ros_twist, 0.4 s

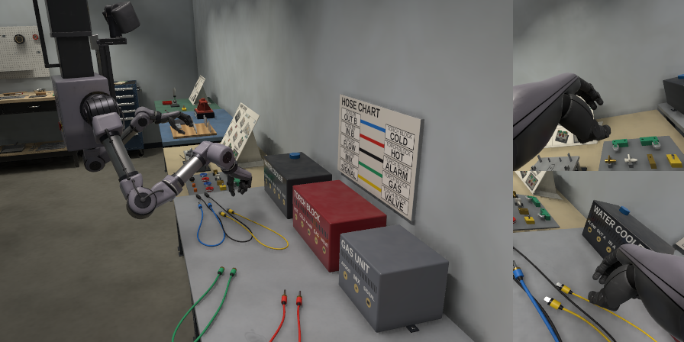R 486 -327 114, -2 18 -98, 96 28 3, 23, tips 15 28 124, 22 65 125, 5 66 125, -11 40 66, -27 38 59. L 492 260 260, 58 -35 -73, -80 -12 -58, 41, tips 15 -19 124, 23 -75 125, 5 -74 125, -13 -75 122, -34 -75 109. Base. Camera -158 -1752 726, 43 84 -32, 88 -47 -3

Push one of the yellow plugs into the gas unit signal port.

right_twist: {linear: {x: 0.005, y: 0.014, z: -0.057}, angular: {x: 0.00, y: 0.00, z: -0.06}}
right_gripper: {position: 0.023}
right_thumb: {thumb_x: 0.000, thumb_y: 0.000, thumb_z: 0.000}
right_index: {index_x: 0.000, index_y: 0.000, index_z: 0.000}
right_middle: {middle_x: 0.000, middle_y: 0.000, middle_z: 0.000}
right_ring: {ring_x: 0.000, ring_y: 0.000, ring_z: 0.000}
right_little: {little_x: 0.000, little_y: 0.000, little_z: 0.000}
left_twist: {linear: {x: 0.000, y: 0.000, z: 0.000}, angular: {x: 0.00, y: 0.00, z: 0.00}}
left_gripper: {position: 0.041}
left_thumb: {thumb_x: 0.000, thumb_y: 0.000, thumb_z: 0.000}
left_index: {index_x: 0.000, index_y: 0.000, index_z: 0.000}
left_middle: {middle_x: 0.000, middle_y: 0.000, middle_z: 0.000}
left_ring: {ring_x: 0.000, ring_y: 0.000, ring_z: 0.000}
left_little: {little_x: 0.000, little_y: 0.000, little_z: 0.000}
cmd_vel: {linear: {x: 0.000, y: 0.000}, angular: {z: 0.000}}
